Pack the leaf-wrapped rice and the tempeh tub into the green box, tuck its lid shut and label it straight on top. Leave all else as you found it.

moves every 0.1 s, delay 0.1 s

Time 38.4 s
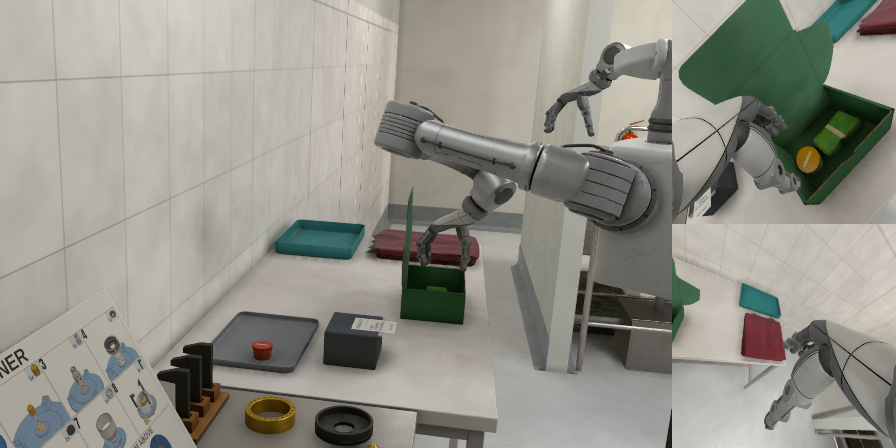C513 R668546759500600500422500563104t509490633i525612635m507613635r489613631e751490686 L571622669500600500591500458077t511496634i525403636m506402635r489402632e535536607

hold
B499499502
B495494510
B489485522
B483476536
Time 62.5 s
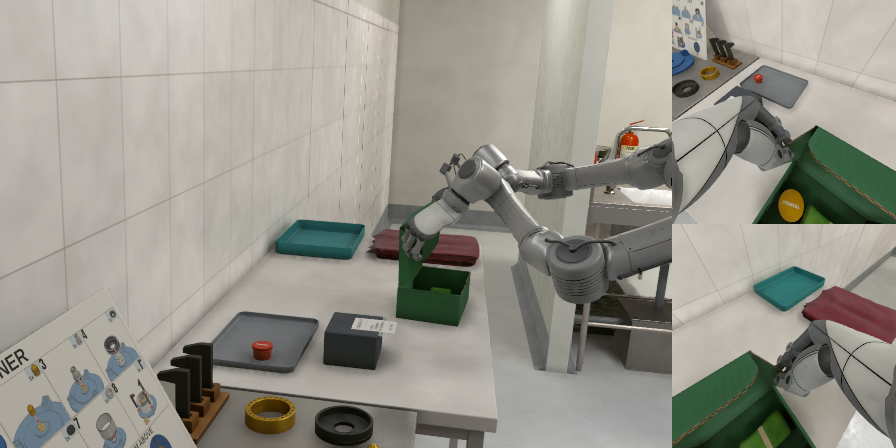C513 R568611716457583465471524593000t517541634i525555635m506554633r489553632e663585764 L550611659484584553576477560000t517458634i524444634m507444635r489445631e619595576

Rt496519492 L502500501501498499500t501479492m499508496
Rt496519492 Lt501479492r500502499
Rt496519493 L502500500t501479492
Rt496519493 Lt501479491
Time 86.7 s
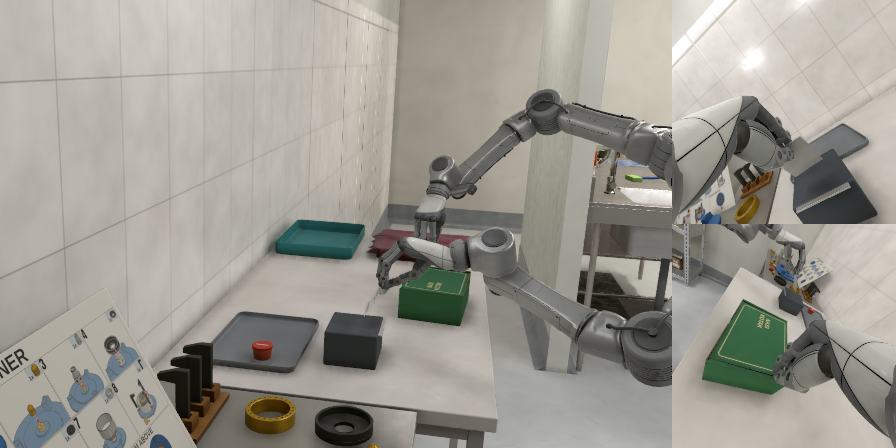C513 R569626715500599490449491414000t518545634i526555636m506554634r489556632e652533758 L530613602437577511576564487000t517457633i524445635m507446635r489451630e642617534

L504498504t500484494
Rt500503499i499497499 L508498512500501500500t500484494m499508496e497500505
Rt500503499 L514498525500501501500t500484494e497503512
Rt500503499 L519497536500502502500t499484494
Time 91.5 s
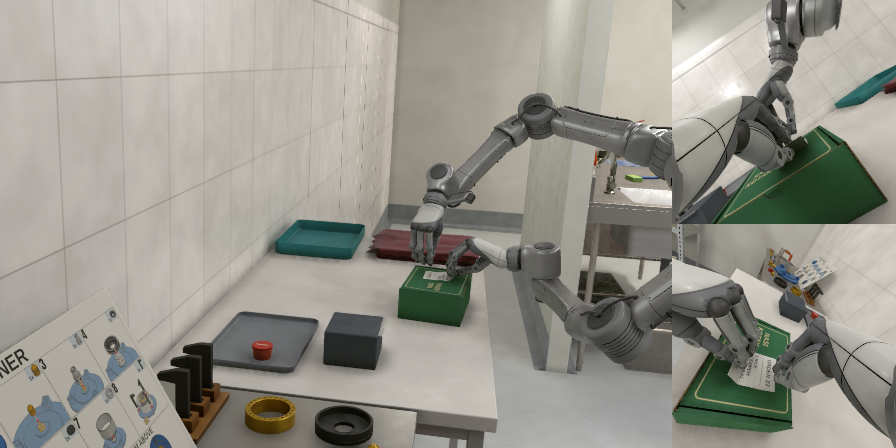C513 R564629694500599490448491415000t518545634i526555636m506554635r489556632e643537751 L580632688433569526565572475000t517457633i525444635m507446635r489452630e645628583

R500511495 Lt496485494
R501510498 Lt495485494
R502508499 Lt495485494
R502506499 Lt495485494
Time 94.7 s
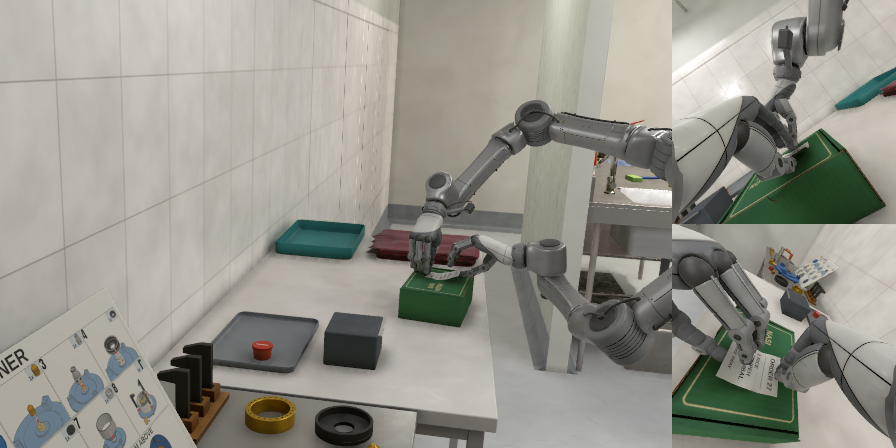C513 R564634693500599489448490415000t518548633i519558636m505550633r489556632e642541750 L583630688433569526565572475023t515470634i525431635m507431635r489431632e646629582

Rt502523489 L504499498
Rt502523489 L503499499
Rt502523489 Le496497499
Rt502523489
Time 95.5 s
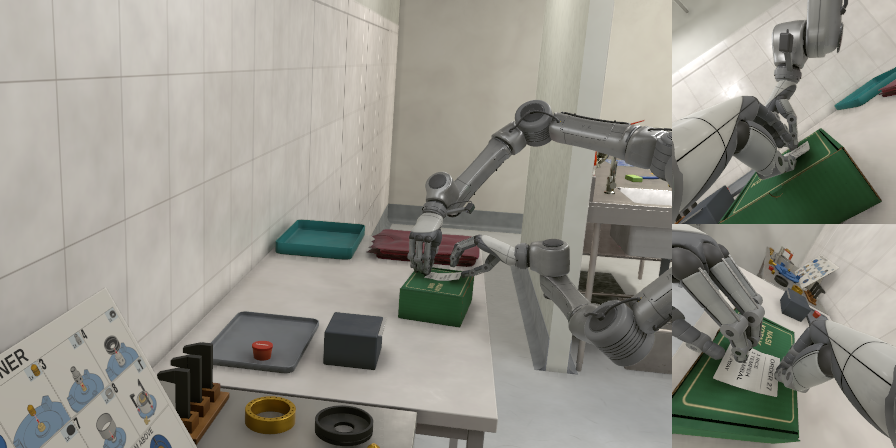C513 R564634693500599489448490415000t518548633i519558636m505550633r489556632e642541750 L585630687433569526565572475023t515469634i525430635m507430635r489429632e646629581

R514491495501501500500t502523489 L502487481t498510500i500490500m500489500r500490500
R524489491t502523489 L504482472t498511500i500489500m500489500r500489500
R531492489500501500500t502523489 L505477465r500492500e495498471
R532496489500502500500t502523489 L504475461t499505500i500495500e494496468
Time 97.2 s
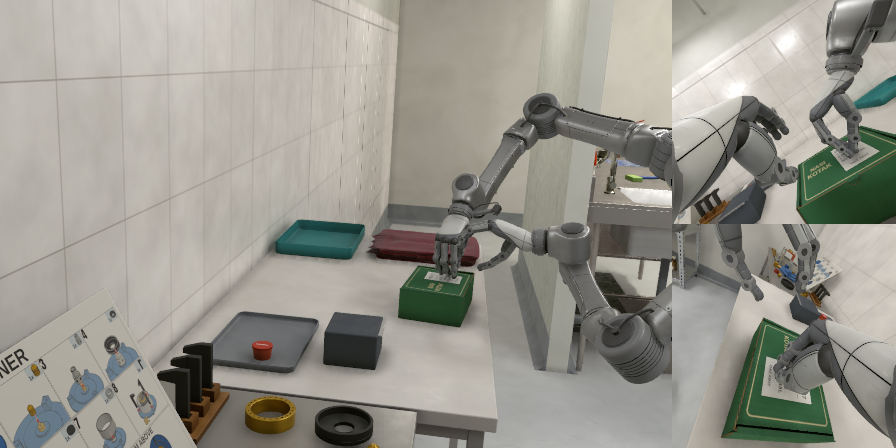C513 R580633688500599490446491416000t518546632i525559635m506557634r489561631e650535757 L586614662433569526565572475054t513484634i525414635m507414635r488414632e644628560

R519469524i499513500m500513500r500512500
R526475535 L502499499
R528478540e539491523
R528479539e542497524
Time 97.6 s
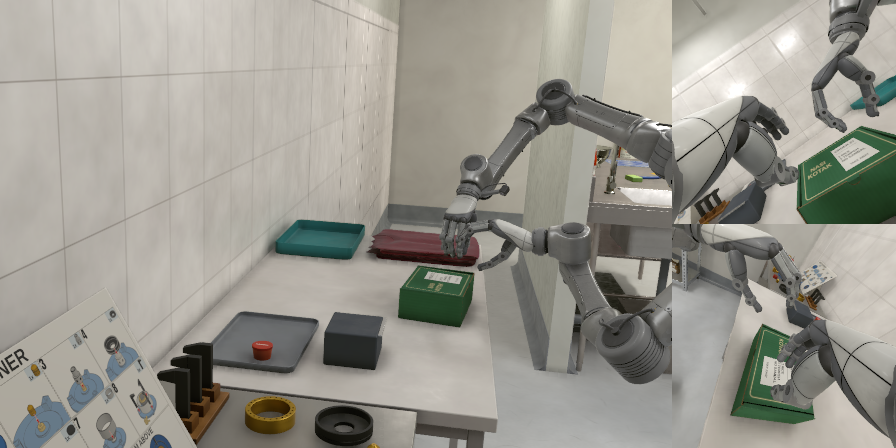C513 R587620698499599490446491417039t514523634i525578636m506578635r489579632e661526763 L587614662433569527565572475054t513484634i525414635m507414635r488414632e644628560

R527481536e540504522
R524483532e537507519
R517487525e526505512
R511492515
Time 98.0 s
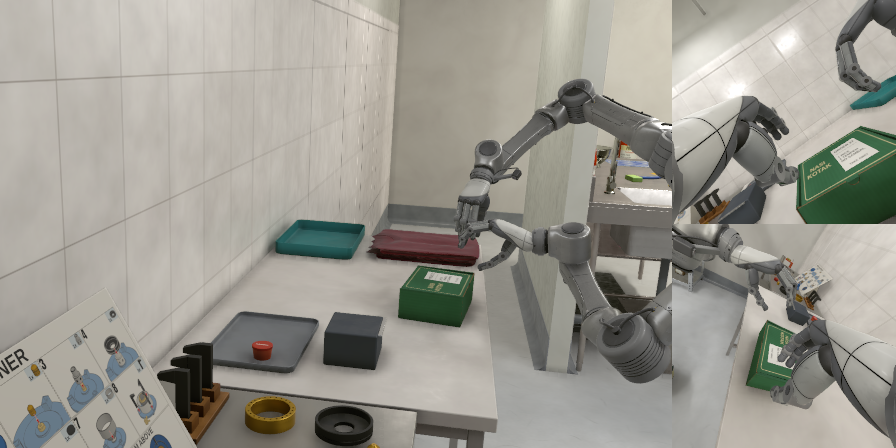C513 R597612714499599490446490416040t514522634i524579636m506579635r489579632e680526773 L587614662433569526565572475054t513484634i525414635m507414635r488414632e644628559

R505496506
hold
hold
hold
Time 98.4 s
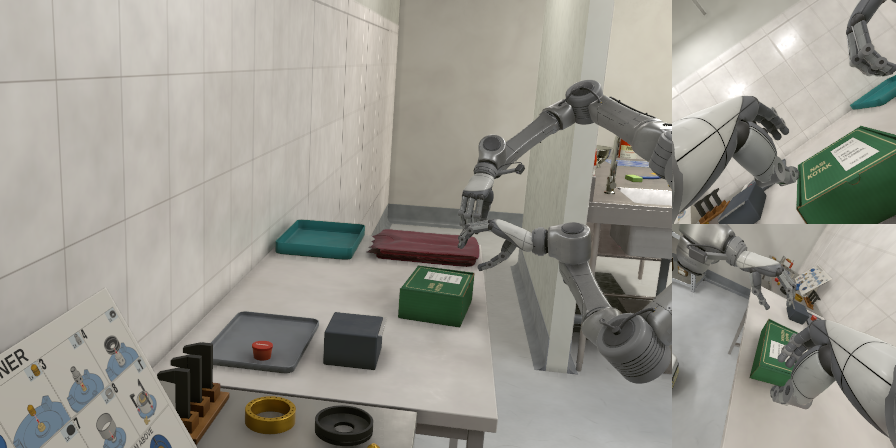C513 R600610718499599490446491416040t514522634i524579636m506579635r489579632e684526774 L586614662433569526565572475054t513484634i525414635m507414635r488414632e644628559

hold
hold
hold
hold
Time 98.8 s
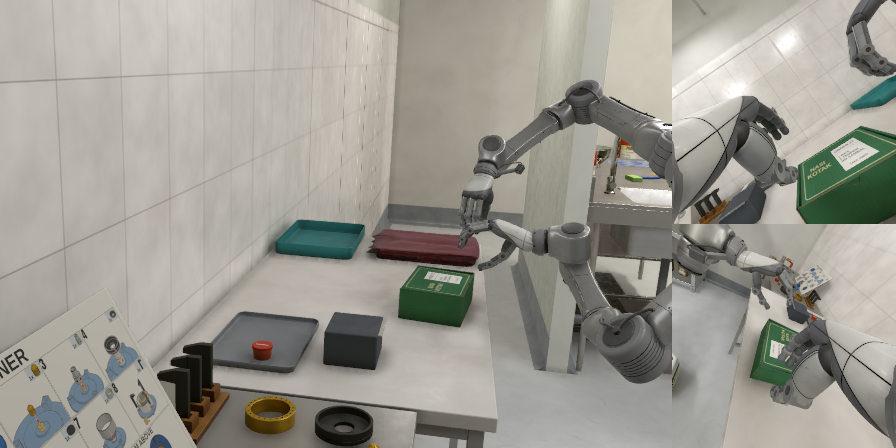C513 R600610718500599490446491416040t514522634i524579636m506579635r489579632e684526774 L587614662433569526565572475054t513484634i525414635m507414635r488414632e644628559

hold
hold
hold
hold
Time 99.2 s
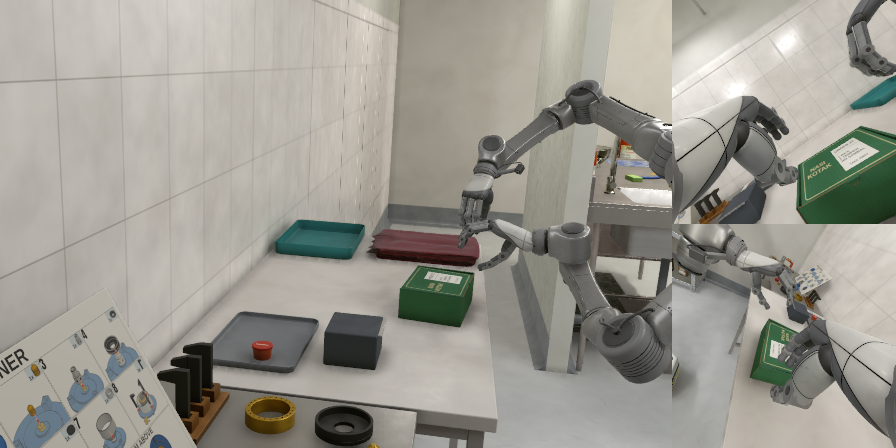C513 R600610718500599490446491416040t514522634i524579636m506579635r489579632e684526774 L587614662433569526565572475054t513484634i525414635m507414635r488414632e644628559

done
